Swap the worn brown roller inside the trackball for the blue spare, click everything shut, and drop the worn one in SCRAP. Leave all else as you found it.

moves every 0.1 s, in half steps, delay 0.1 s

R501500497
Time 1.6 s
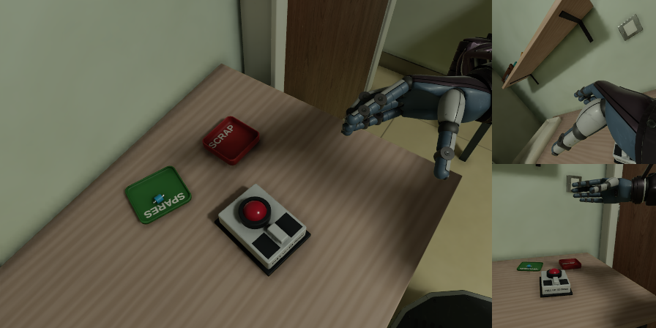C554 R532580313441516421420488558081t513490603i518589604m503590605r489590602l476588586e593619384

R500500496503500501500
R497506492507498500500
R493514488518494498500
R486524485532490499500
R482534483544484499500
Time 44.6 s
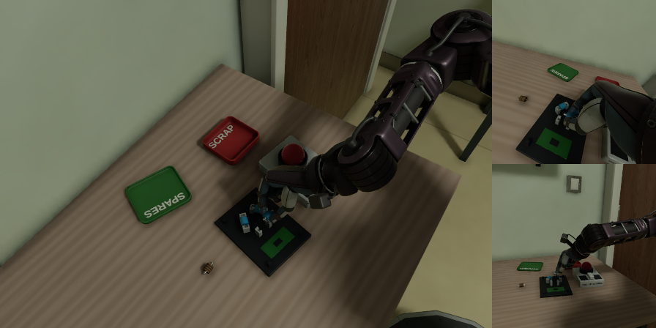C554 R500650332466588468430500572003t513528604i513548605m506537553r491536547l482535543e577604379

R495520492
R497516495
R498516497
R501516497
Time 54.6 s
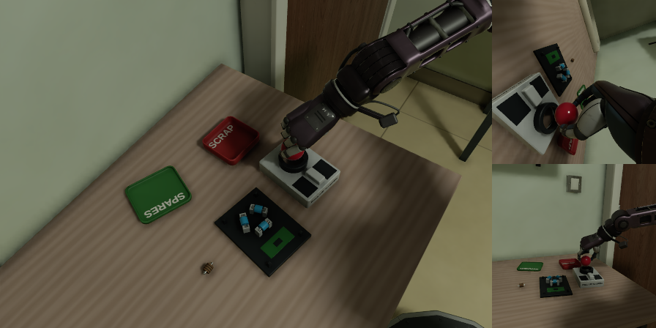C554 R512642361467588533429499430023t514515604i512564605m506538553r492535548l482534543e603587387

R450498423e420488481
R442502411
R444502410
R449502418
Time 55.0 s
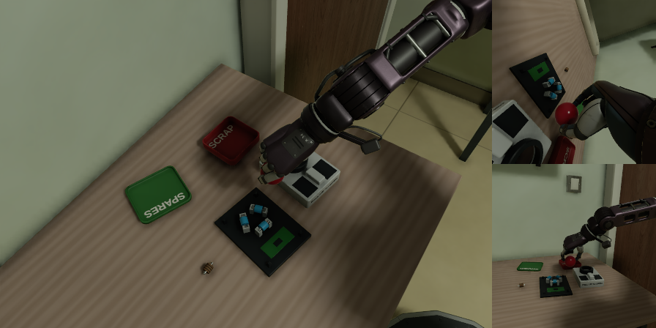C554 R502642346467589533429500430023t513515604i512564605m506538553r492536547l482535542e588584384

R461500437
R473500456
R487500475t499513498
hold
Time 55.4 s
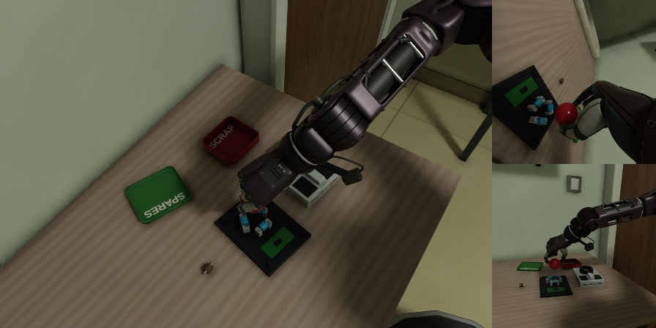C554 R494642335467589533429500430023t513515604i512564605m506538553r492536547l482535542e574585378

hold
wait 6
R502498499
hold
hold
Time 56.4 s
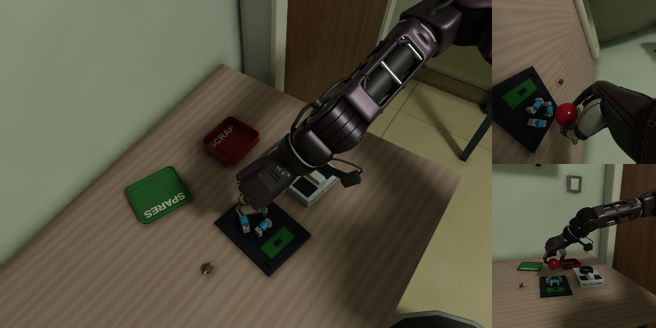C554 R494642334467588533429500430023t512515605i512565605m506538553r492536547l482535542e574586378

hold
R504508495
R507518496
R508526495
R508528495
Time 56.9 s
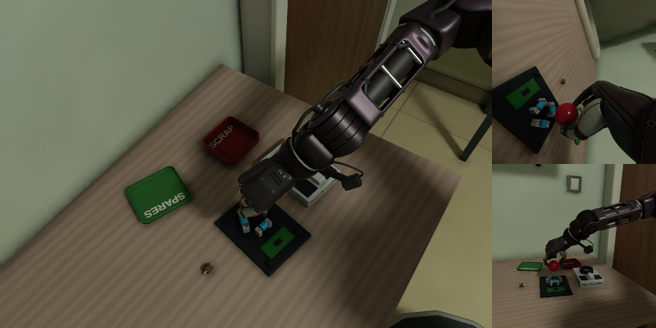C554 R495645334467588533429500430023t512515605i512565605m506538553r492536547l482535542e574587378

R506526494
R504524495
R502520496e497506499
R502518496
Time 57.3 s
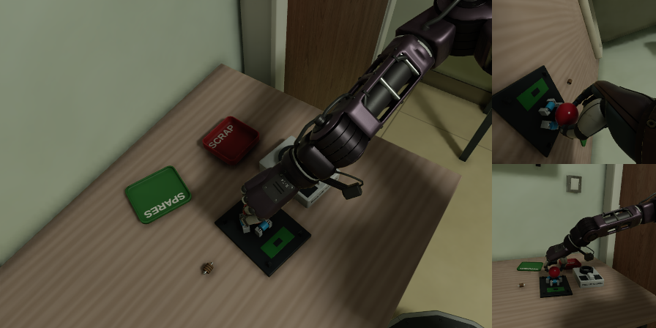C554 R496650334467588533429500430023t512515605i512565605m506538553r492536547l482535542e574590378

hold
Rt501510499i501491499
R502500499t501503500i500497500
Rt501499500i500501500
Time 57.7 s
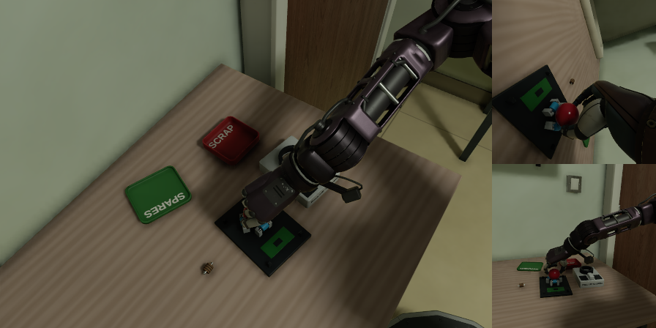C554 R496652333467588533429499430024t511515605i512565605m506538553r492536547l482535542e573591378

Rt501497500i500503500
Rt501495500i501505500
Rt501491500i501508500m500499504r500500503l500499503
Rt501493500i501506500m500499506r500499503l500499502
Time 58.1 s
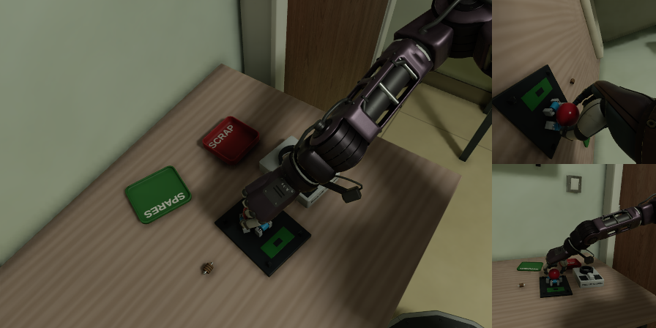C554 R496652333467588533429500430029t512511605i512569606m506538553r492536547l482535542e573591378

Ri500502500m500499507r500498506l501498505
Rt500499500m500500505r500500504l500499502
Rm500500504r500500503l501498503
Rr500500503l501499502
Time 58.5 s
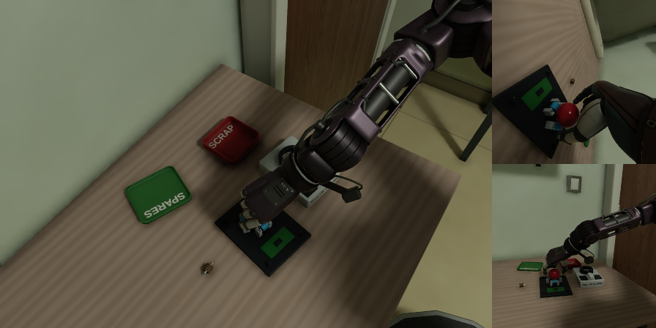C554 R496652334467588533429500430036t513506605i513573606m506536560r492534552l482533547e573591378

Rr500500502l501499502
hold
Rr500500501l500500501
R501492497t500490500i500509500
R501478497
R503462501l500501501
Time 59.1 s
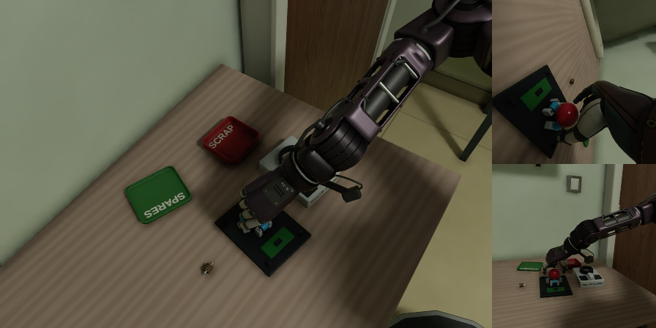C554 R496652333467588533429500430039t512504605i512575606m506536562r492534555l482532549e573591378

R508452505497500499500
R517454513492500498500
R529470524486498497500
R543484539479496497500
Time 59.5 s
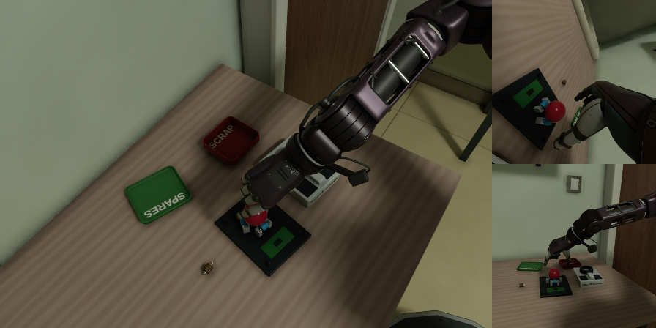C554 R498642335468590530429497430051t512496605i512582606m506536562r492534555l482533550e576586380

R557494550472494496500
R565498559466494495500
R569500561464496494500
R566498560466496495500
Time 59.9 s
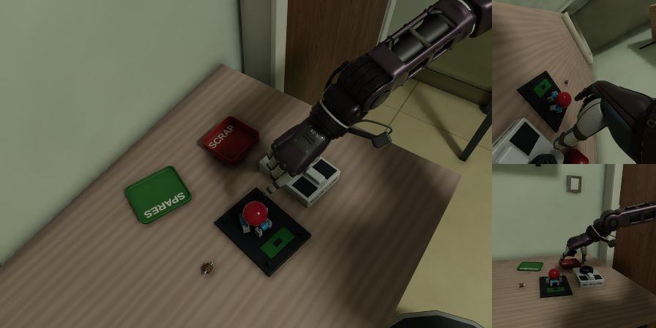C554 R510642346469595510431485429051t512496605i513582606m506536562r492534555l482533550e593586386

R565498559466494495500
R558500551469494496500
R546502540475494497500
R531506528482496497500
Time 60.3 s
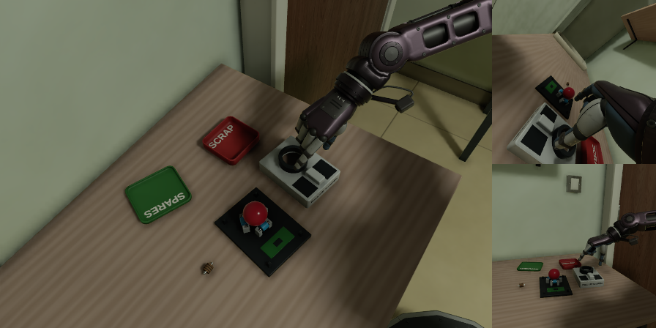C554 R522642357472595487433471432051t512496605i513582606m506536562r492534555l482533550e611591388

R518516514
R508518505
hold
hold
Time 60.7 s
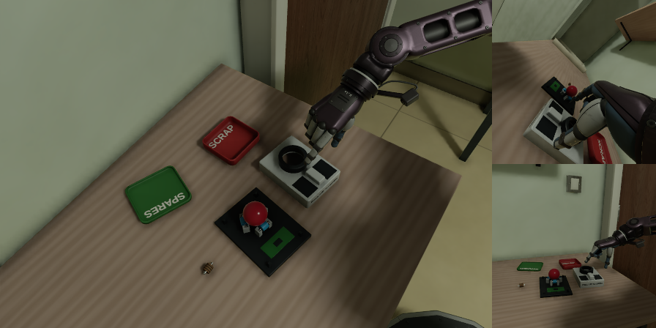C554 R526644360473594481433468433051t512496605i513582606m506536562r492534555l482533550e615593388

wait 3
R500500496
hold
R500500496
hold
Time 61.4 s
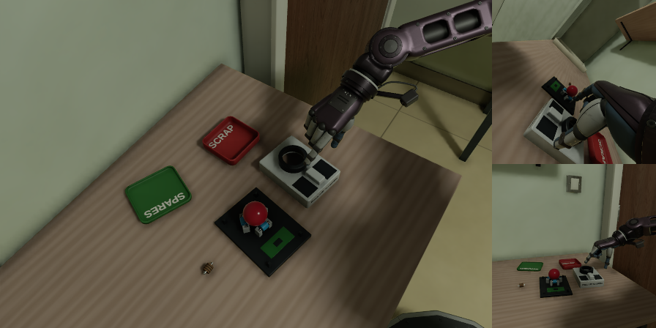C554 R526644359473594481433468433051t512496605i513582606m506536562r492534555l482533550e615593388

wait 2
Ri500501500m500500501
Rt500499500i502503500m499501510
Rt500496499i505505499m498512529
Rt500495499i506505499m499531539
Rt500495499i505504499m500549532
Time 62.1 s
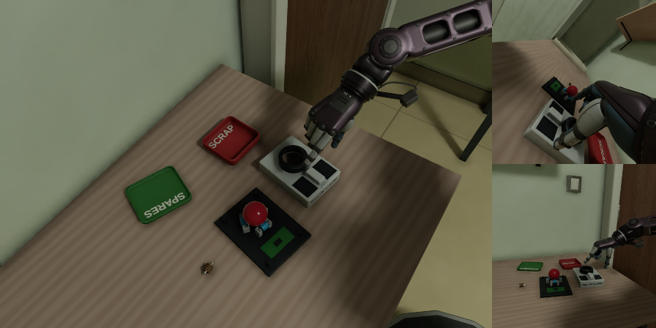C554 R526645359473594481433468433054t512495605i514585605m505537574r492534555l482533550e614593388

Ri503504499m501539515
Rm501524502
Rm501511500
Rm501506500
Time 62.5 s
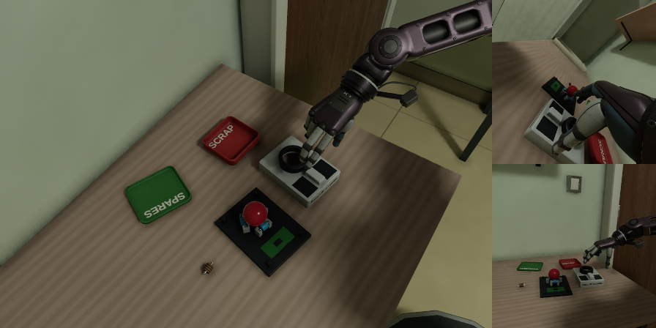C554 R526645359473594481433468433081t512490603i519589604m505584605r492534555l482533550e614593388

hold
hold
R501510497t500506501i500495501m500495500
R501522497
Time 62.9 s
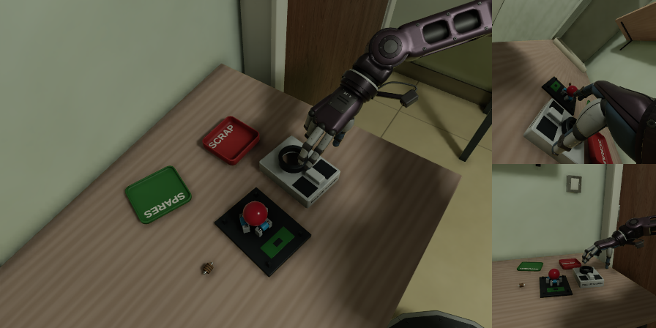C554 R526645359473594481433468433081t512490603i520589604m506589605r492534555l482533550e614593388

R501532497i500495501m500495500
R500534496t500503501i500499500m500499500
R500534496t500509501i500496500m500497500r500500499l500500499
R501530497t500504501i500499500m500499500r500499500l500500499
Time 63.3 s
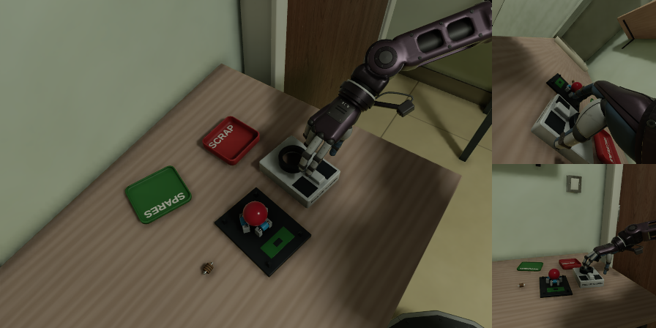C554 R526651359473594481433468433075t512496605i519583606m505584605r492534555l482533550e613595388

R502526499500500500500t500508501i500497501m500496500r500500499
R501524497t500495499i500501500m500499500r500500501l500500501
R501514497l500500501
R499504498m500501500
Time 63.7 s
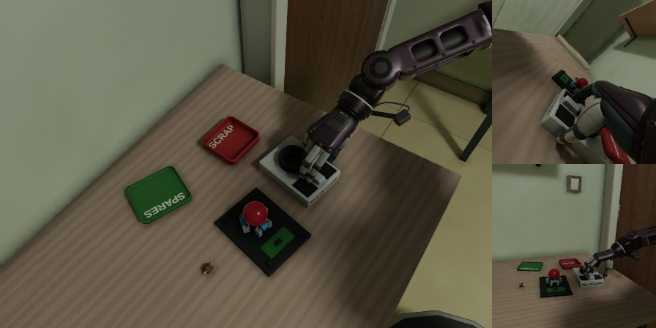C554 R526657359473594481434468433068t512501605i519581606m505581605r492534555l482533550e612597388

hold
Rt500511500i500490500m500488500
Ri500489500m500488500
Rt500511500i500490500m500488500
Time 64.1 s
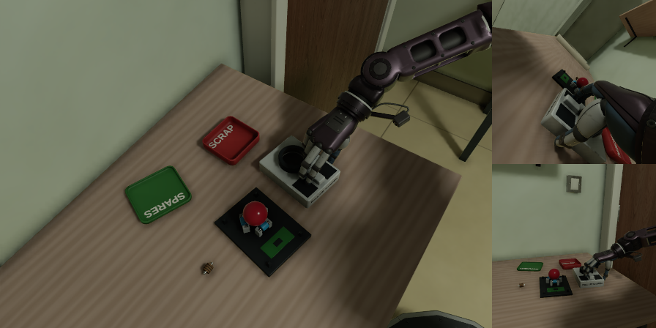C554 R526657359473594481433468433063t512501605i519577606m505576606r492534556l482533550e612597388

Rt500499500i500497500m500500499
Rt501509500i500499500m500496499r500500499l500500499
Rt501520499i500495500m500492499r500500497l500500498
Rt502528497i499491500m500488498l501500498
Ri499490500l501500498
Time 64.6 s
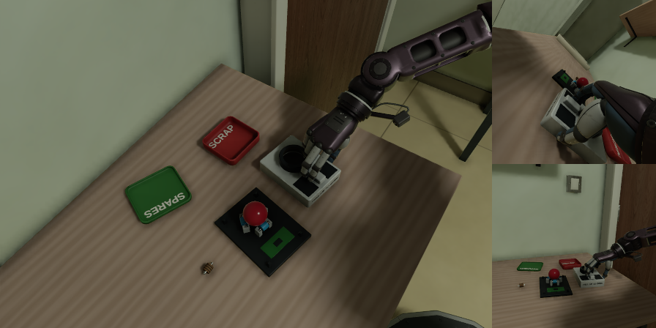C554 R526657359473594481433468433055t513505605i520573606m506573605r492534555l482533549e612597388

Rt501526496i499487499m499485497r500500498l501501498
Rr500500498
Rr500500498l500500498
Rr500500498l500500498
hold
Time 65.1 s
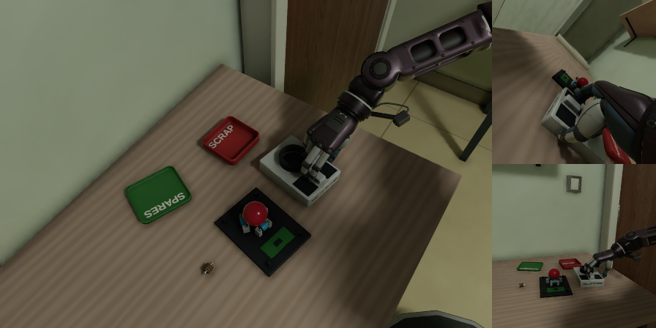C554 R526657359473595481433468433053t512506605i519572605m505572605r492534551l483534546e612597388

R501498497r499500498l500500498
R501486497
R501468497r500501498l500501498
R498446497e511478503
R497430492e508474502
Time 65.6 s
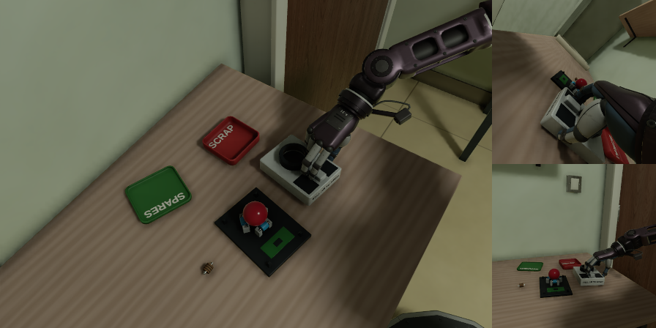C554 R526654359473594481433468433053t512506605i519572605m505572605r492534549l482534544e612596388

R491430485
R484440470t501527496r499501499
R472456451
R462474434
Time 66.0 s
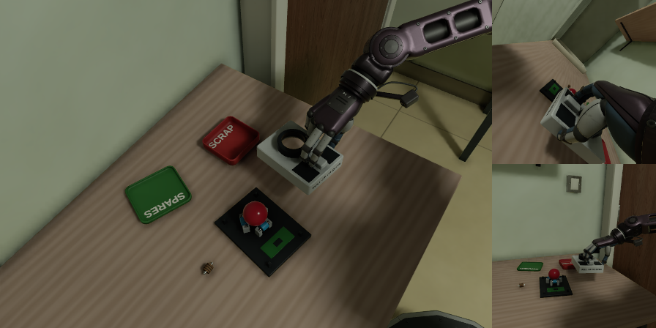C554 R524641356473595481433468433053t512506605i519572605m505572605r492535548l482535543e613592388

R452490419
R448498412
R452500415498502501500e426478487
R458500425e432472486
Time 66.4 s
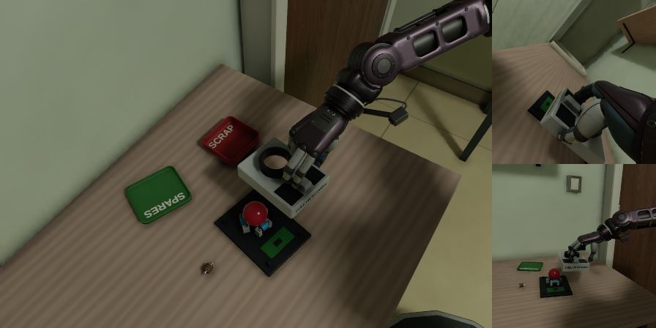C554 R515638342474595481433468433053t512506605i519572605m505572605r491536547l482535543e601590387

R470500444e443474484
R480500461e462482488
R490500480e479492492
Re497498499
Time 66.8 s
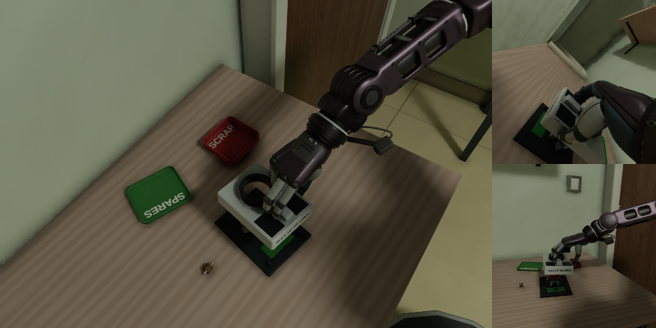C554 R508638330473594481433467434053t512506605i519572605m505572605r491536547l482535543e589584385

R501498497
hold
hold
R501500497
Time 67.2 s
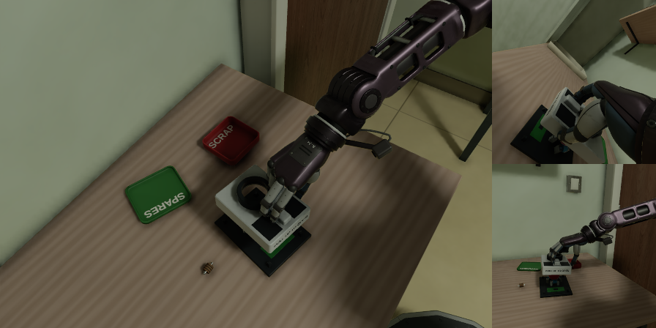C554 R507638329473594481433467434053t512506605i519572605m505572605r491536547l482535543e588584384

hold
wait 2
R502512496504500500500
R501526494508500497500t500527496m500486498
R501542494508500497500
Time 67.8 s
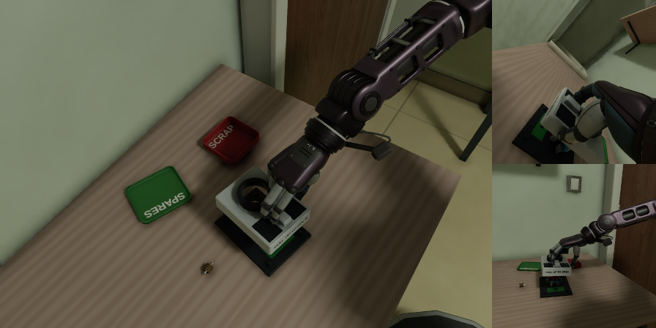C554 R507640329473595482433468433053t512506605i519572605m505572605r491536547l482535543e588584384

R501550497
R502548499
R502538499
R502520496
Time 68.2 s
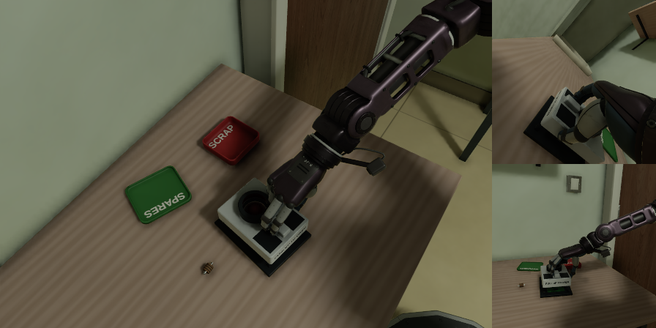C554 R507650329474595484432471432053t511506605i519572605m505572605r491536547l482535543e585586383

hold
R501498497
hold
hold
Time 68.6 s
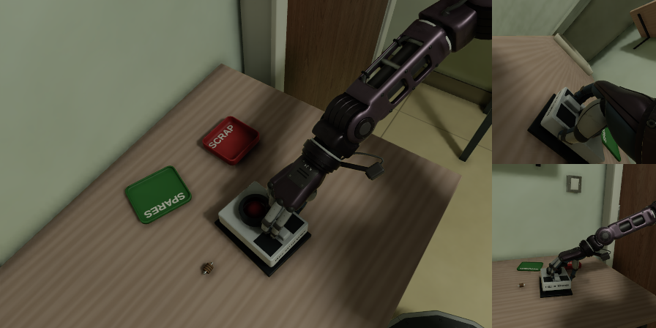C554 R507651328474595484432471432053t511506605i519572605m505572605r491536547l482535543e584587383

hold
R499500498503504501500
R498502497504506502500e486472492
R500506496
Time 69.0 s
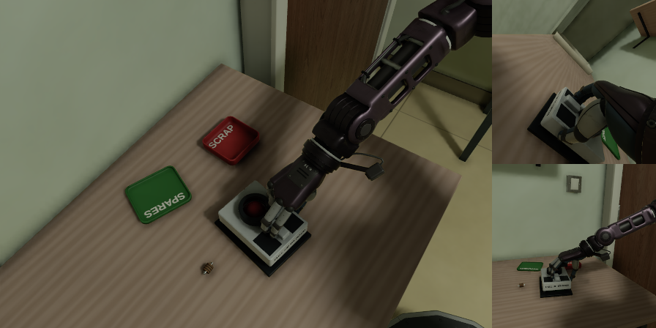C554 R507652329474595486431471433053t511506605i519572605m505572605r491536547l482535543e583586383

R502510496
R502514499
R501512497e501518502
R501508497
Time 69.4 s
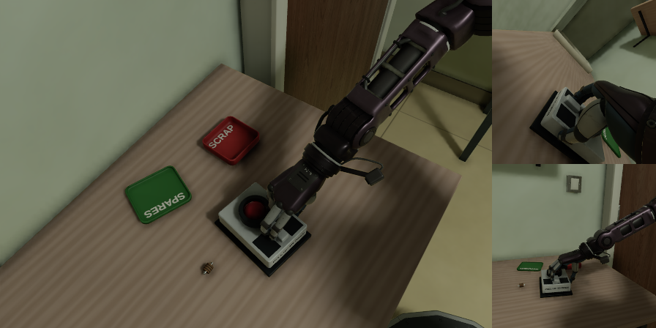C554 R507654329473595486431471434053t511506605i519572605m505572605r491536547l482535543e582585382

Rt502520498i500492500m500489499
Rt500507500i500497500m500496500
Rt500499500i500501500m500501500
Rt500497500i500503500m500503500
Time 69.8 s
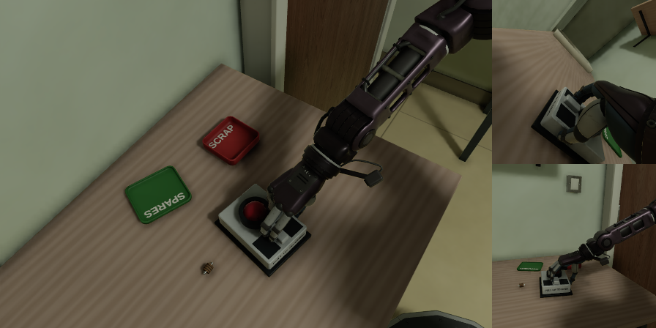C554 R507655329473595486431471434055t512505605i520573605m506573606r491536547l482535543e582587382

Rt500496500i500504500m500504500
hold
Rr500500501l500500501
Rr500500503l500499503
Rt501500500r500499503
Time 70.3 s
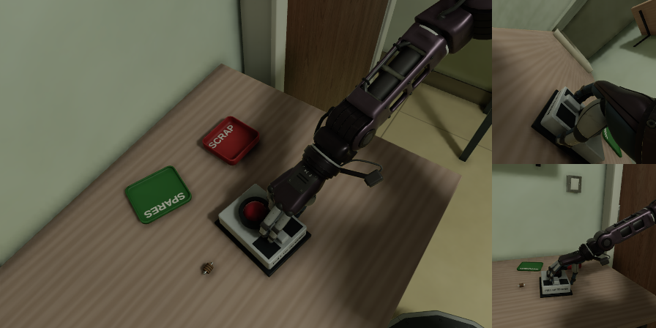C554 R507655329473595487431471434063t512501605i520577605m506577606r491536548l482535543e582587382

Rr500499505l500499504
hold
Rr500500503
R501490497l500500501
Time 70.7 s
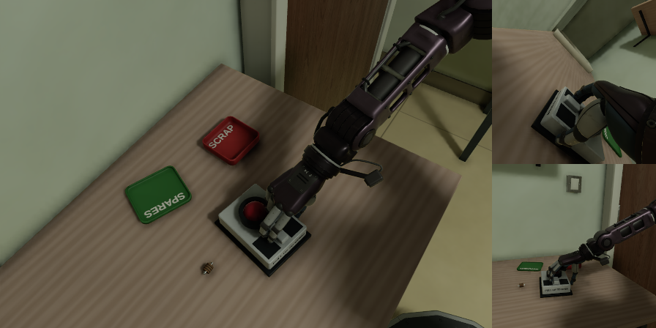C554 R507655329473595487431471434063t512501605i520577605m506577606r491534553l482533548e582587382

R501476497r500500502l500500501e513502506
R497468499t500504500i500495500m500495500r500499502l501499502e516504507
R490468504501500497500e513508506
R476478510502500492500e497510499
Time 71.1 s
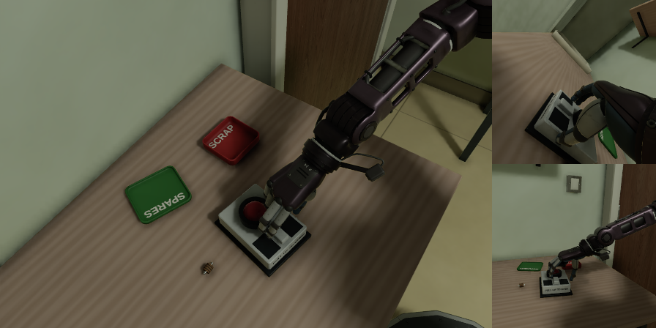C554 R507650329473595487431471434059t512503605i520574605m506575606r491534555l482533549e584587383

R461488520503498486500t500503500
R455498523503498486500t500505500i500497500m500497499
R462502519503498489500t500502500i500499500m500499500
R479510511t500506500i500497500m500497500
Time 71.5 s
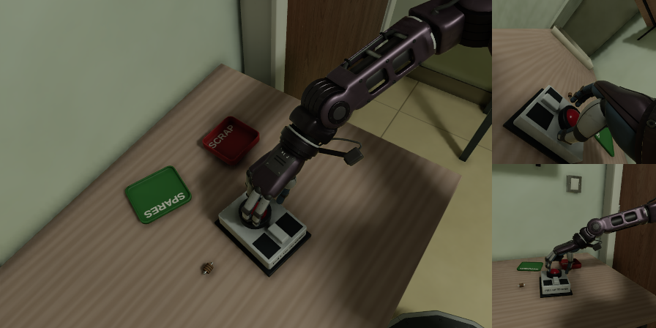C554 R499648333482598488429478432051t512507605i520571605m506571605r491534555l482532550e580589382

R490516504t500499500i500501500m500501500
R498518501502500499500t500499500
R502518499
R502518499
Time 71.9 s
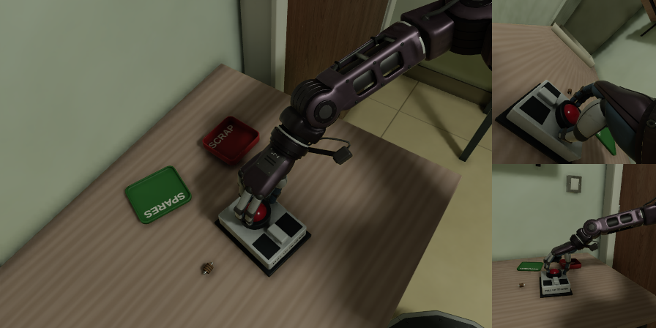C554 R497651334483598488430480432050t512508605i520571605m506571605r491534555l482532550e578592380

R501518497
Ri501501500m500501501
hold
hold
R499504498t500490500i501512500m499513501
